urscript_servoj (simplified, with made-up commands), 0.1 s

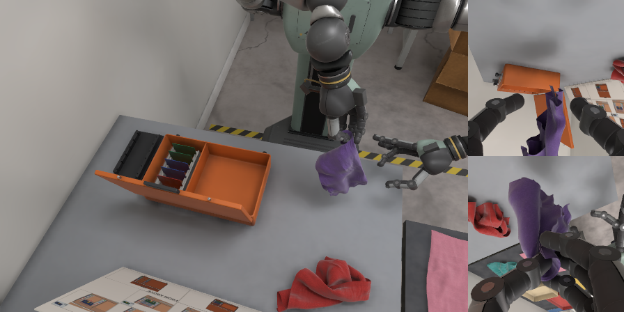R joints 133 8 -108 81 -58 39 21, 567 93 305, 16 34 -93, -91 42 0, 0, tips 0 -3 143, 23 4 144, 0 14 147, -23 1 144. L joints 115 80 -122 116 -31 29 -20, 523 229 129, 29 -78 -55, 93 35 -1, 46, tips 0 34 145, 23 -102 130, 0 -30 146, -23 -101 131. Torso joints 590. Base. Camera 1040 26 896, -51 -23 -83, -29 95 -9
right: servoj([2.3279, 0.1325, -1.8860, 1.4080, -1.0208, 0.6869, 0.3706])
right: rq_move(255)
right: set_thumb([0.000, -0.003, 0.143])
right: set_index([0.023, 0.004, 0.144])
right: set_middle([0.000, 0.014, 0.147])
right: set_ring([-0.023, 0.001, 0.144])
left: servoj([2.0133, 1.4048, -2.1258, 2.0239, -0.5348, 0.5055, -0.3538])
left: rq_move(162)
left: set_thumb([0.000, 0.034, 0.145])
left: set_index([0.023, -0.102, 0.130])
left: set_middle([0.000, -0.030, 0.146])
left: set_ring([-0.023, -0.101, 0.131])
set_torso([0.590])
set_base([0.000, 0.000, 0.0000])

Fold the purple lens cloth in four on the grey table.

right: servoj([2.3306, 0.1495, -1.8921, 1.4195, -0.9989, 0.7166, 0.2858])
right: set_thumb([0.000, 0.004, 0.139])
right: set_middle([0.000, 0.003, 0.144])
left: servoj([1.9902, 1.3622, -2.1330, 1.9606, -0.5205, 0.5870, -0.4100])
left: rq_move(154)
left: set_thumb([0.000, 0.035, 0.145])
left: set_index([0.023, -0.103, 0.129])
left: set_middle([0.000, -0.033, 0.147])
left: set_ring([-0.023, -0.103, 0.129])
set_base([0.000, 0.000, 0.0001])
